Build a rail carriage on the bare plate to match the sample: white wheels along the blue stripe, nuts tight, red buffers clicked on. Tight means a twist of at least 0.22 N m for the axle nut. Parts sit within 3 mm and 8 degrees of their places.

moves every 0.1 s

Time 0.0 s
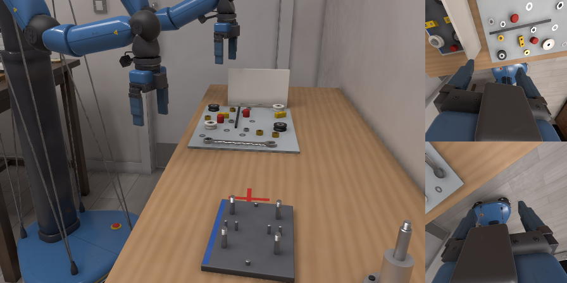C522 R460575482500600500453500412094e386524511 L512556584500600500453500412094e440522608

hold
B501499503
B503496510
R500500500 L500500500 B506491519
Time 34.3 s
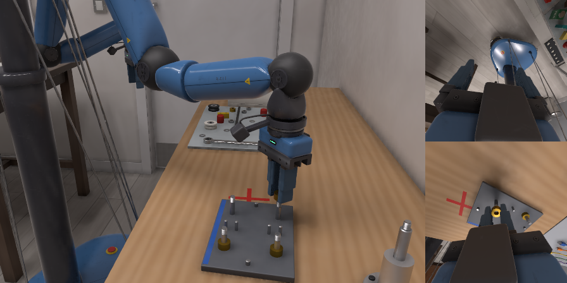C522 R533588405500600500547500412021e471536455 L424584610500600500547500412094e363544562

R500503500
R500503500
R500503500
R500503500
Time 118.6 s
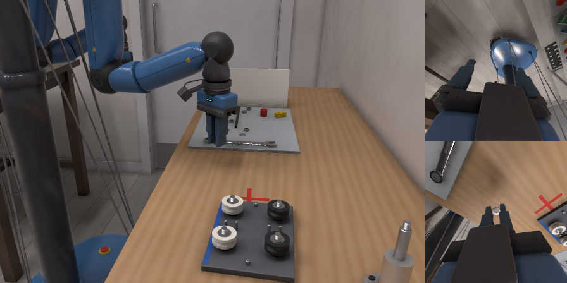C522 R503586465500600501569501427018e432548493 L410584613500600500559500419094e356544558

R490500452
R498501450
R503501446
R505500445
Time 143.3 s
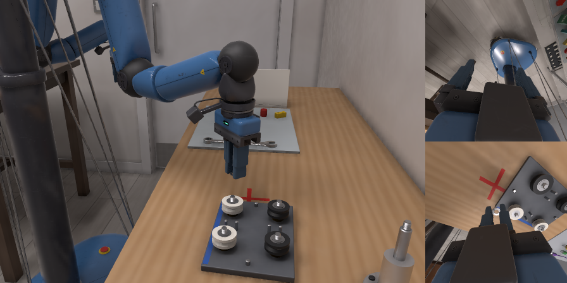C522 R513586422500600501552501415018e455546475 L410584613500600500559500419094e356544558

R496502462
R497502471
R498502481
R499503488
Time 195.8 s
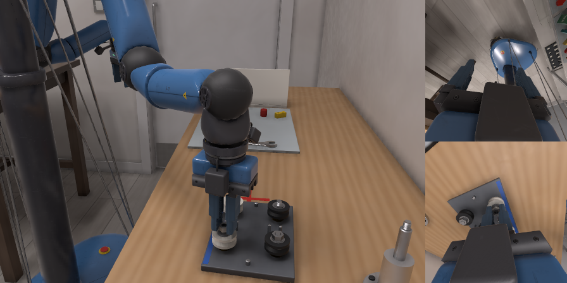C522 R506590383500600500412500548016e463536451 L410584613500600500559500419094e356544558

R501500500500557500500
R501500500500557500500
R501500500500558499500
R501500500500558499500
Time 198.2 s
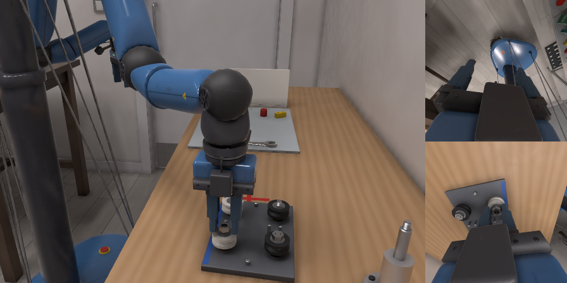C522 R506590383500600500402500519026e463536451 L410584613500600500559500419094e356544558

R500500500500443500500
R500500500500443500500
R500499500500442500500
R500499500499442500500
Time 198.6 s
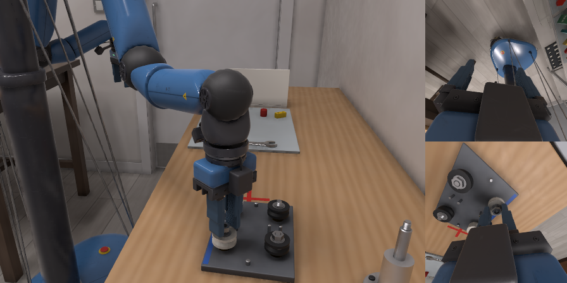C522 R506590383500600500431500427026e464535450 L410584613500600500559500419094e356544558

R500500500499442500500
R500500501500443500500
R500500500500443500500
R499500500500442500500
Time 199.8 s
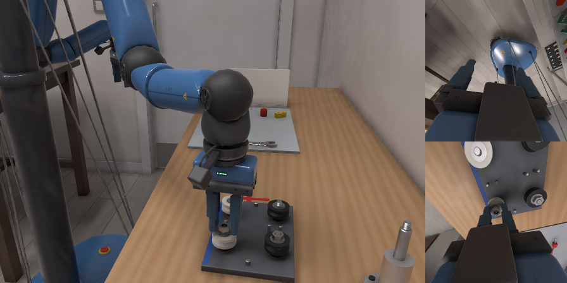C522 R506590383500600501597500475023e464535450 L410584613500600500559500419094e356544558

hold
hold
hold
hold
R500499500499525500500
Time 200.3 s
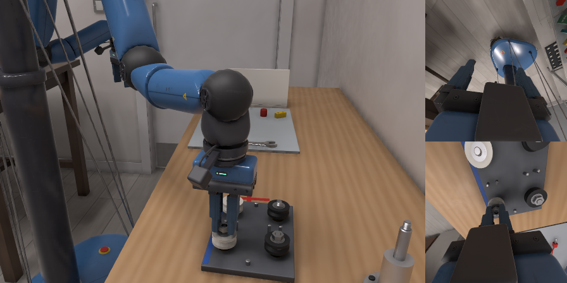C522 R506590383500600500595500469016e464535450 L410584613500600500559500419094e356544558

R500499500499549500500
R500499500500556500500
R500499500500557500500
R500499500500558500500
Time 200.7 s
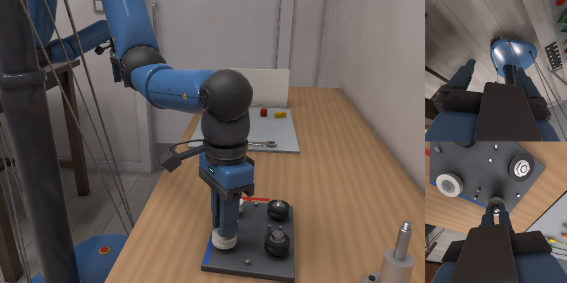C522 R506590383500600500538500407016e463536451 L410584613500600500559500419094e356544558

R500499500500558500500
R500499500500558500500
R500499500500557500500
R500499500500557500500
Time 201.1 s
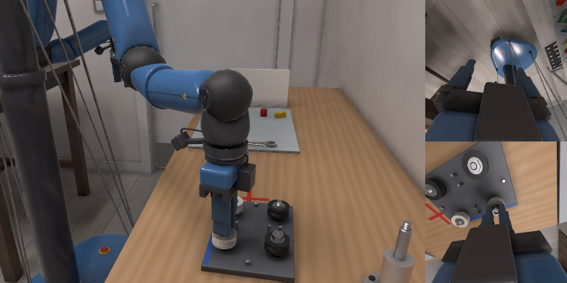C522 R506590383500600500452500412016e463536451 L410584613500600500559500419094e356544558

R500499500500558500500
R500499500500558500500
R500499500500557500500
R500499500500558500500
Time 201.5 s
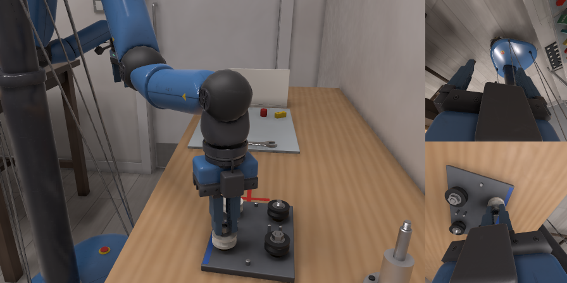C522 R506590383500600500402500482016e463536451 L410584613500600500559500419094e356544558

R500499500500558500500
R500499501500557500500
R500499501500557500500
R500499500500558500500
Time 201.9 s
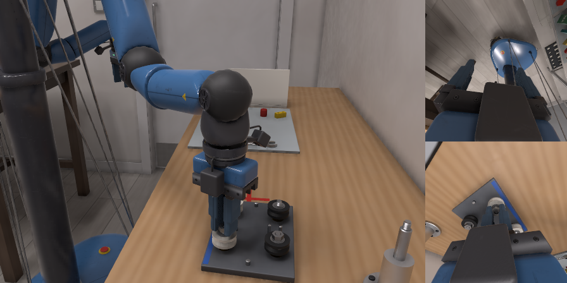C522 R506590383500600500425500566016e463536451 L410584613500600500559500419094e356544558

R500499500500558500500
R500499500500558500500
R501499500500558500500
R501499500500557500500
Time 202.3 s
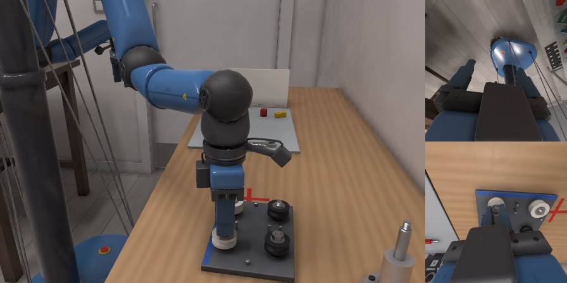C522 R506591383500600500504500600016e463536451 L410584613500600500559500419094e356544558

R501499500500556500500
R500499500500551500500
R500499500500543500510
R500499500500525500500
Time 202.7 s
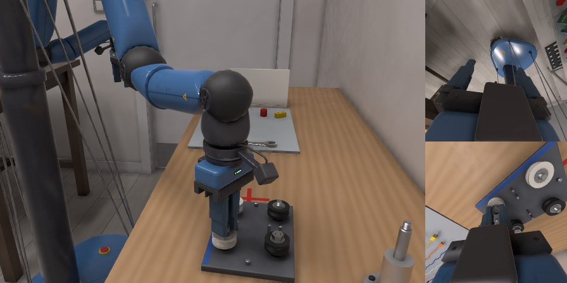C522 R506591383500600500568500573016e463536451 L410584613500600500559500419094e356544558

R501499500500508500500
hold
hold
hold
R499500500500475500500
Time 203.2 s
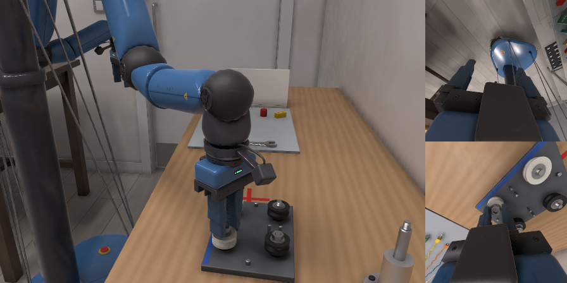C522 R506590383500600500570500571026e464536450 L410584613500600500559500419094e356544558

R499500500500451500500
R500500500500443500500
R500500501500443500500
R500500501500442500500
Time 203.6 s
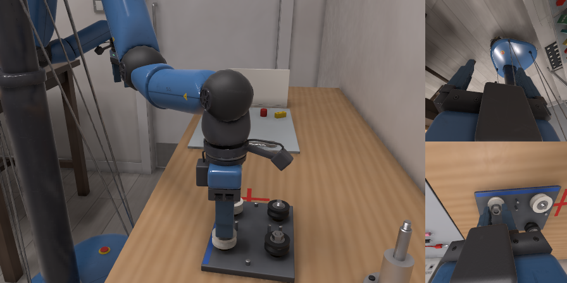C522 R506590383500600500507500600026e463536451 L410584613500600500559500419094e356544558

R500500500500442500500
R500500500500443500500
R500499500500443500500
R500499500501442500500
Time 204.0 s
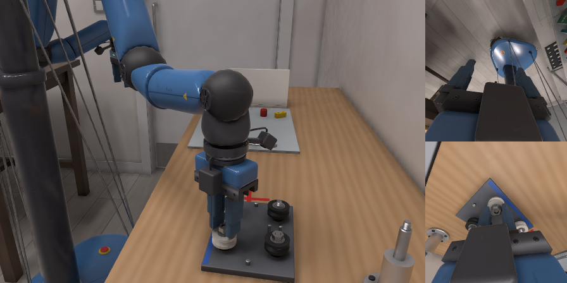C522 R506590383500600500420500560026e463536451 L410584613500600500559500419094e356544558

R500500500501442500500
R499500500500443500500
R499500500500443500500
R500500500500442500500
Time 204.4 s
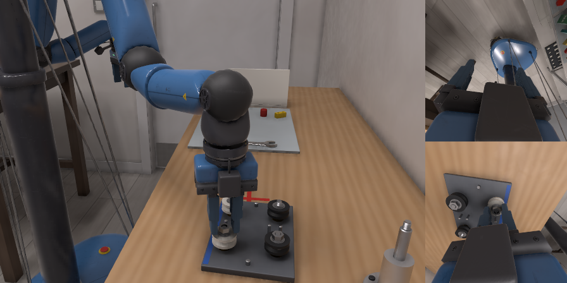C522 R506591383500600500403500475026e463536451 L410584613500600500559500419094e356544558

R500499500500442500500
R500499500500443500500
R500500500500443500500
R500500500500442500500
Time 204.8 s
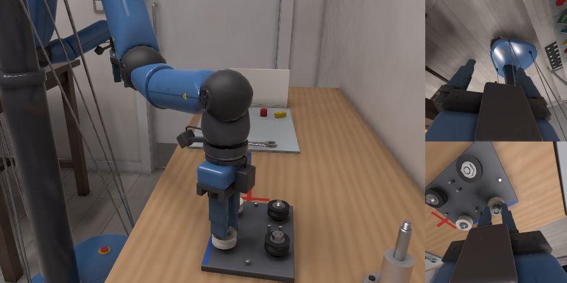C522 R506590383500600500459500409026e463536451 L410584613500600500559500419094e356544558

R500500500500442500500
R500500500500443500500
R500499500500443500500
R500499500500443500500
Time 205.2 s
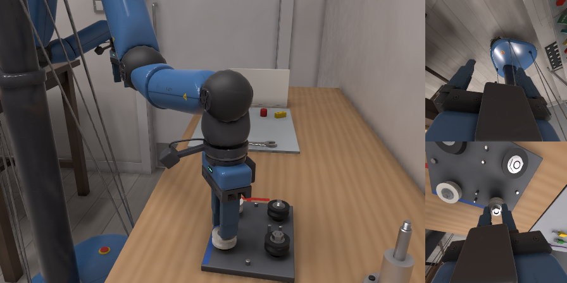C522 R506590383500600500545500411026e464536450 L410584613500600500559500419094e356544558

R500500500500443499500
R500500500500448499500
R500500500500458500474
R500500500500476500500
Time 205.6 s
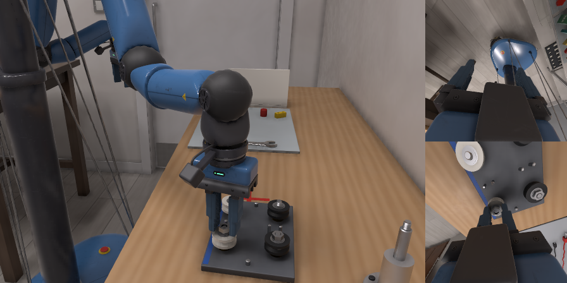C522 R506591383500600500595500468026e463536450 L410584613500600500559500419094e356544558

R500500500500492500500
hold
hold
hold
hold
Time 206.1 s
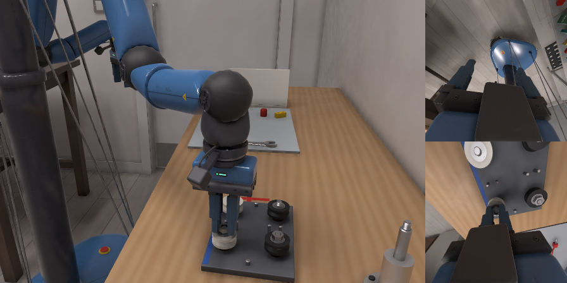C522 R506591383500600501597500475016e463535450 L410584613500600500559500419094e356544558

hold
R500499500499524500500
R500499500500549500500
R500499500500557500500
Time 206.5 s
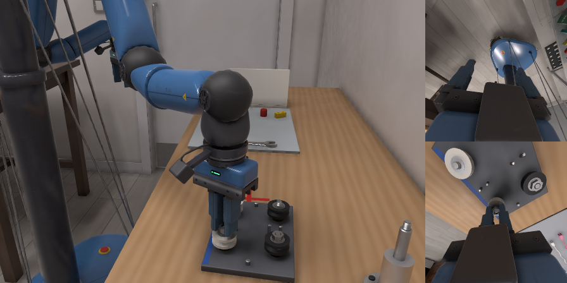C522 R506591383500600500581500441016e463536451 L410584613500600500559500419094e356544558

R500499500500557500500
R500499500500557500500
R500499500500558500500
R500499500500558500500
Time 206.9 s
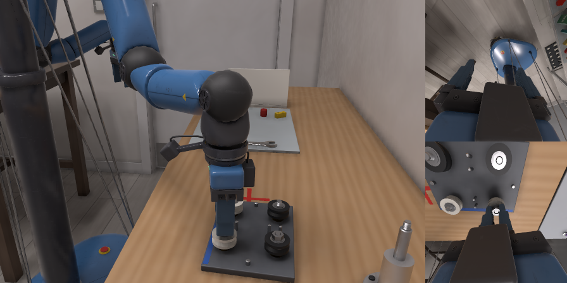C522 R506591383500600500505500400016e463536451 L410584613500600500559500419094e356544558

R500499500500558500500
R500499500500558500500
R500499500500557500500
R500499500500557500500
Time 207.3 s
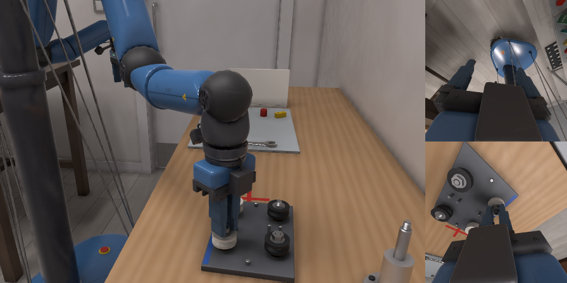C522 R506591383500600500419500442016e463536451 L410584613500600500559500419094e356544558

R500499500500558500500
R500499500500557500500
R500499500500557500500
R500499501500558500500
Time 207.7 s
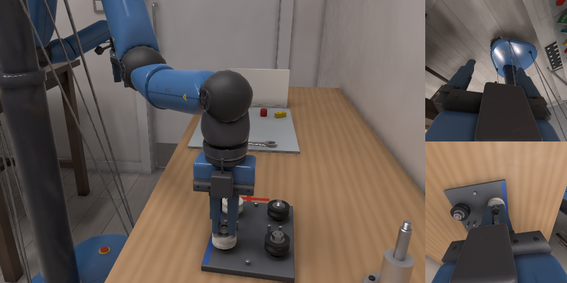C522 R506591383500600500401500515016e463536451 L410584613500600500559500419094e356544558

R500500501500558500500
R500500500500557500500
R500500500500558500500
R500500500500558500500
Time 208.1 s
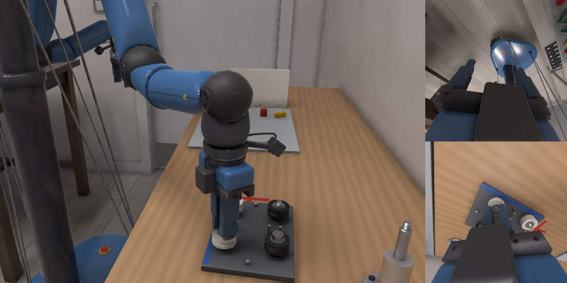C522 R506591383500600500461500592016e463536451 L410584613500600500559500419094e356544558

R501500500500557500500
R501500500500557499500
R501499500500557499500
R500499500500552500500
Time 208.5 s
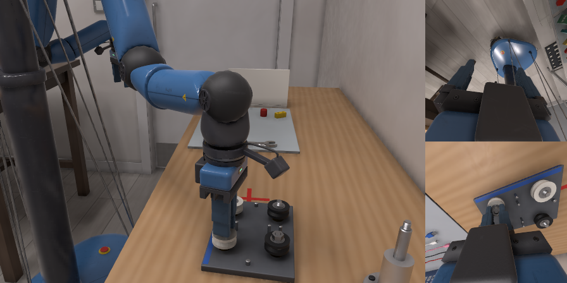C522 R506591383500600500536500593016e463536451 L410584613500600500559500419094e356544558

R500499500500543500510
R501499500500525500500
hold
hold
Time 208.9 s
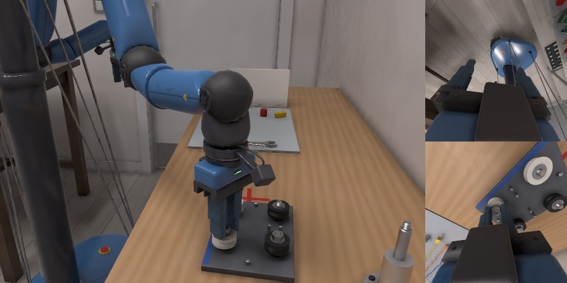C522 R506591383500600500570500571026e464536451 L410584613500600500559500419094e356544558

R500500500500500500500
hold
hold
hold
R499500501500475500500
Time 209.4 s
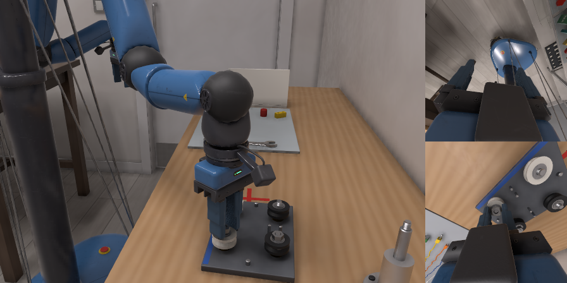C522 R506591383500600500566500575026e464536451 L410584613500600500559500419094e356544558

R500500501500450500500
R500499500500443500500
R500499500500443500500
R500500500500443500500
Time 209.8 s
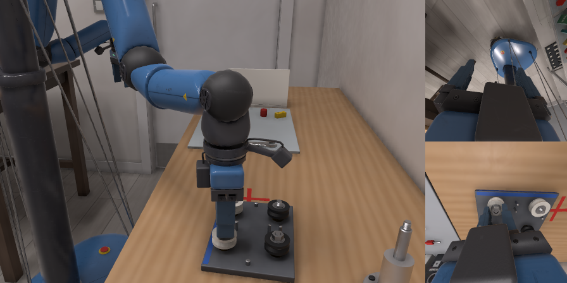C522 R506591383500600500496500600026e463536451 L410584613500600500559500419094e356544558

R500500500500442500500
R500500500500442500500
R500500500500443500500
R500500500500443500500
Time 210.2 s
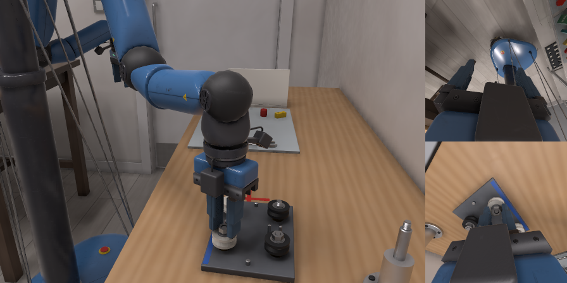C522 R506591383500600500414500550026e463536451 L410584613500600500559500419094e356544558

R500499500500442500500
R500499500500442500500
R499500500500443500500
R499500500500443500500
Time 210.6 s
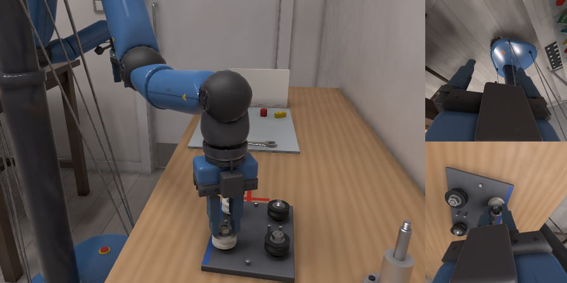C522 R506591383500600500403500475026e463536451 L410584613500600500559500419094e356544558

R500500500500442500500
R500500500500442500500
R500500500500443500500
R500499500500443500500
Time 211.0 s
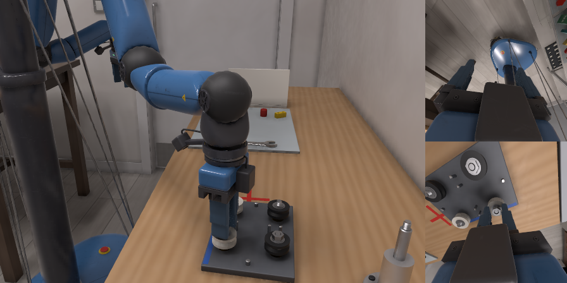C522 R506591383500600500469501405026e463536451 L410584613500600500559500419094e356544558

R500499500500443500500
R500500500499442500500
R500500500499442500500
R500500500500443500500
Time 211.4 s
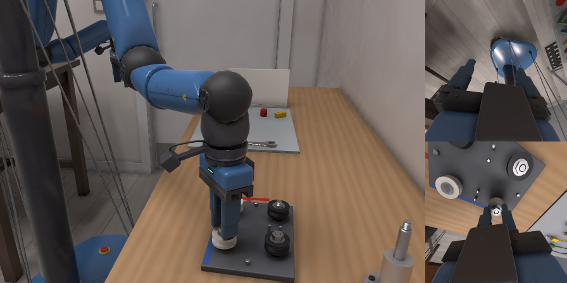C522 R506591383500600500555500416026e463536451 L410584613500600500559500419094e356544558

R500499500500444500500
R500499500500449500500
R500500500500457500474
R500500500500474500500
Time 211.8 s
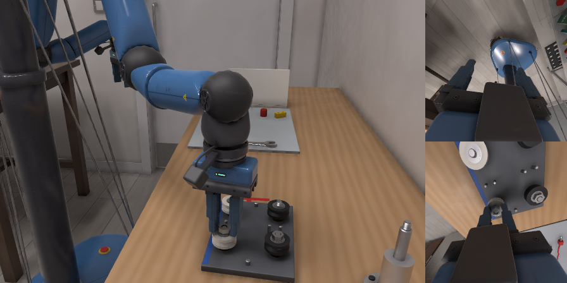C522 R506591383500600500596500472026e464536450 L410584613500600500559500419094e356544558

hold
hold
hold
hold
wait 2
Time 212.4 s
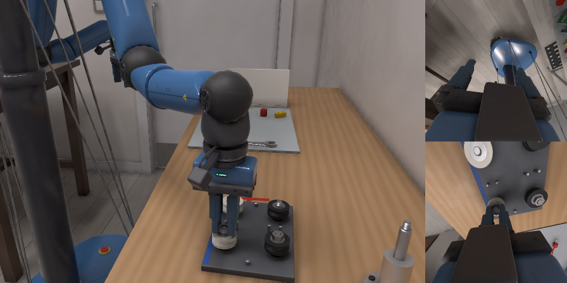C522 R506591383500600500597500475016e464536450 L410584613500600500559500419094e356544558

R500500500500525500500
R500500500500549500500
R500500500500557500500
R500500500500558500500
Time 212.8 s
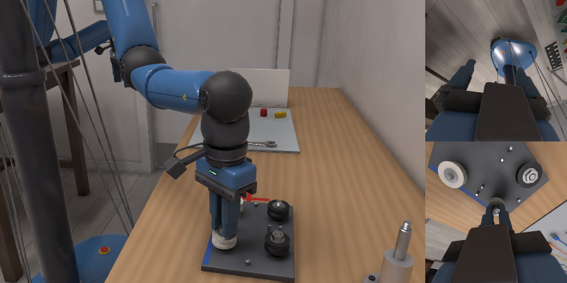C522 R506591383500600500557500418016e463536450 L410584613500600500559500419094e356544558

R500500500500557500500
R500500500500557500500
R500500500500558500500
R500500500500558500500
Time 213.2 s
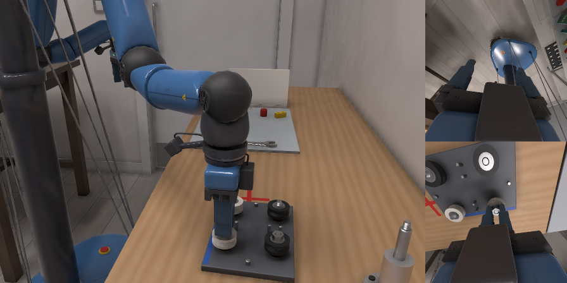C522 R506591383500600500472500404016e463536451 L410584613500600500559500419094e356544558

R500500500500558500500
R500500500500557500500
R500500500501557500500
R500500500501558500500
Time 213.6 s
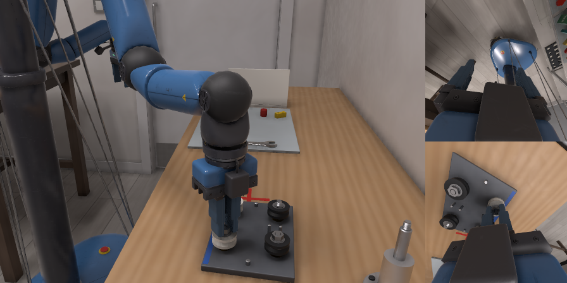C522 R506591383500600500413500451016e463536451 L410584613500600500559500419094e356544558

R500500500500558500500
R500500500500557500500
R500500500500557500500
R500500500500557500500
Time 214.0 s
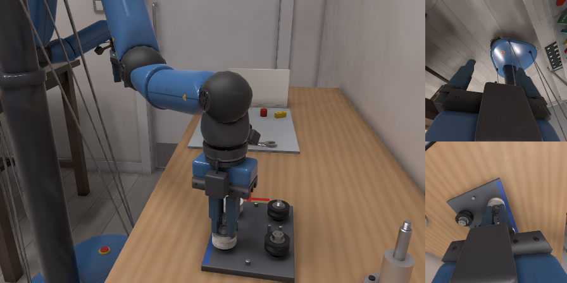C522 R506591383500600500412500547016e463536451 L410584613500600500559500419094e356544558

R500500500500558500500
R500500500500558500500
R500500500500557500500
R500500500500557500500
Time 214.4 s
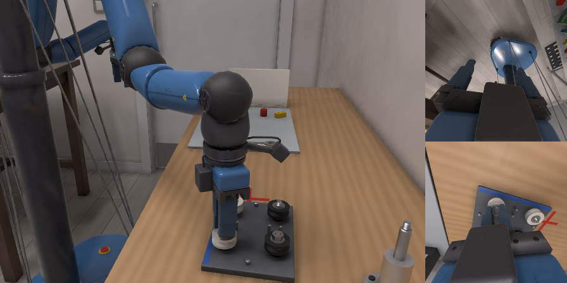C522 R506591383500600500481500598016e463536451 L410584613500600500559500419094e356544558

R500500500500558500500
R500500500500557500500
R500500500500552500500
R500500500500543500510
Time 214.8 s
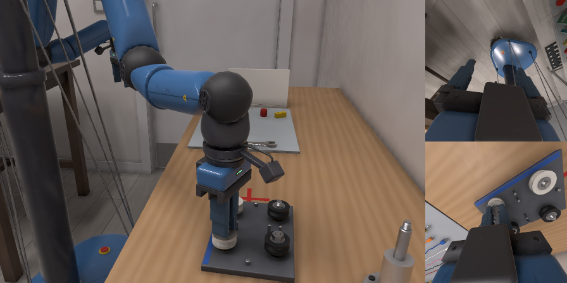C522 R506591383500600500553500585016e463536451 L410584613500600500559500419094e356544558

R500500500500525500500
hold
R500500500500501500500
hold
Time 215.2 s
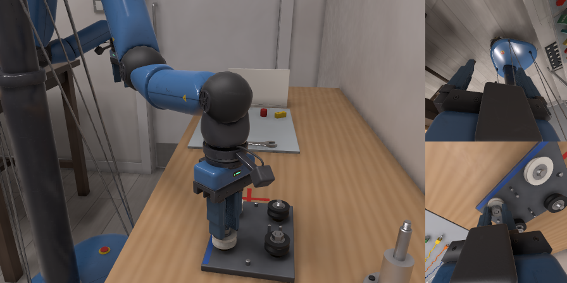C522 R506591383500600500570500571026e463536451 L410584613500600500559500419094e356544558

hold
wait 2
R500499500500475500500
R500499500500450500500
R500500500500443500500
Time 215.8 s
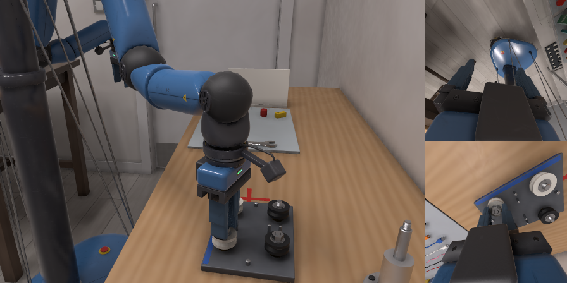C522 R506591383500600500549500587026e463536451 L410584613500600500559500419094e356544558

R500500500500443500500
R500500500500443500500
R500500500500442500500
R500500501500442500500
